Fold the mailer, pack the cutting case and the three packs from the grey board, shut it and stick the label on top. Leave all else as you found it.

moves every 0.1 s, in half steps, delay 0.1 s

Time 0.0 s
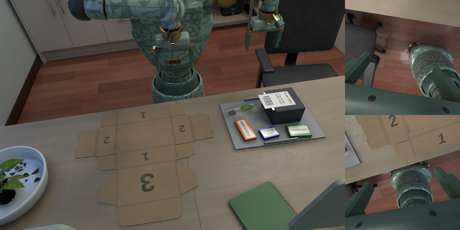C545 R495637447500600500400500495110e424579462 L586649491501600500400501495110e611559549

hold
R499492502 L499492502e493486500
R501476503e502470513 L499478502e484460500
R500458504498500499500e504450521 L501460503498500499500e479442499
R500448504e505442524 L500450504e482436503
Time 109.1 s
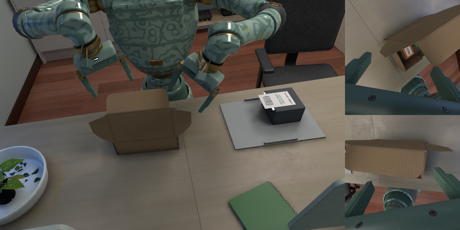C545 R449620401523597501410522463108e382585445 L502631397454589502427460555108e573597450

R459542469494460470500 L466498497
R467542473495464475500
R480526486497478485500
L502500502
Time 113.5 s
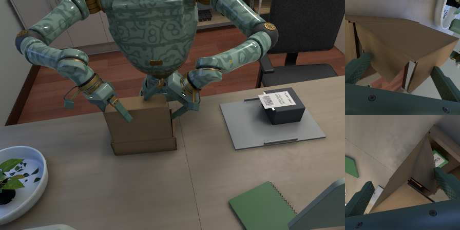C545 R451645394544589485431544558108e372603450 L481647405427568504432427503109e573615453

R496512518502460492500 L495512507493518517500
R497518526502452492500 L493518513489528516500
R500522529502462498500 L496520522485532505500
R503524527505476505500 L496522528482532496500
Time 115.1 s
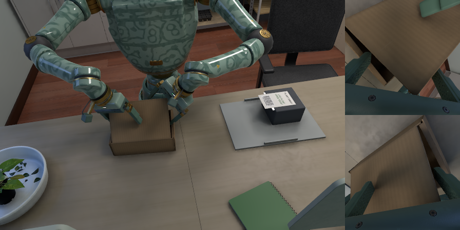C545 R451660405531594510409527531108e378607448 L480661416441580509436446555109e570620453

R493498496500488508500 L498500512477462491500
R491498496500488508500 L498500512477462491500
R491500494501488506500 L500500510480462490500
R495500495500486508500 L504502511486466487500
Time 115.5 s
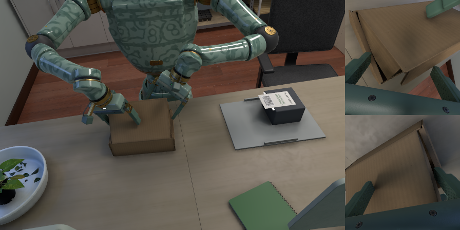C545 R449660404526596513405522523108e381606446 L480660419448583479419459542108e575620457

R497500495500482510500 L506502511493468482500
R499500496500480510500 L506504511498470481500
R499500496502480513500 L504504511498468479500
R499500496501478515500 L505508515499462475500
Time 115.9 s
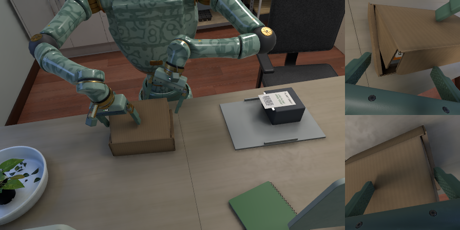C545 R449660403518597516402516511108e386605444 L481661421464586464407471524108e572619454

R499502496499476516500 L505512515500460471500
R500506500500482512500 L502516509500472478500
R499508506500492508500 L500518498501486486500
R498510508499498506500 L502520492
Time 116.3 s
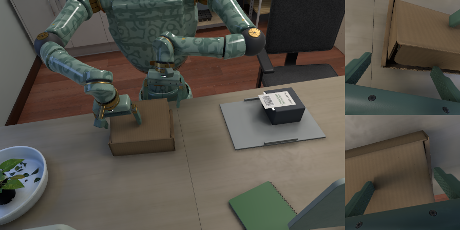C545 R449660402506598518400507497108e392603442 L481663424487589457401487502108e561615447

R498512508 L502520492
R498514510 L501520496
R498516510 L500516498
R498518508 L501512504
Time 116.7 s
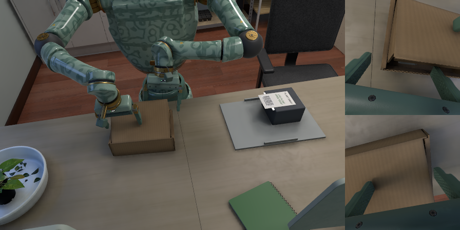C545 R448662404505598518400506496108e392603442 L481667423489590457401488501108e560617447

R498518508 L502508509
R498518508 L502508511
R499518506 L500508510
hold
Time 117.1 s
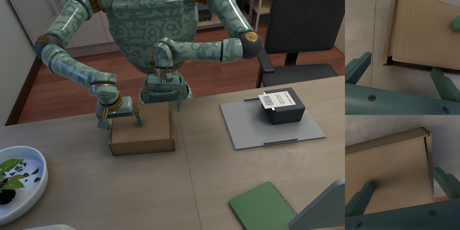C545 R448665405505598518400506496108e391605443 L481669425489590457401488501108e560619448

hold
hold
hold
R499504504495500507500 L516482513500498498460
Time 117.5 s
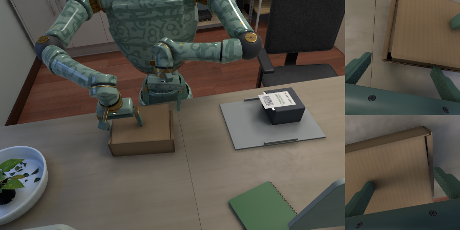C545 R448666405505598518400505496108e391606443 L481669426489590457401488501108e559619448

R499506504487498512500 L535462527503498496460
R499508504483498515500 L559452532507496487460
R499512504483498515500 L580452528513492474468
R499516504483498513500 L596456521519490465500
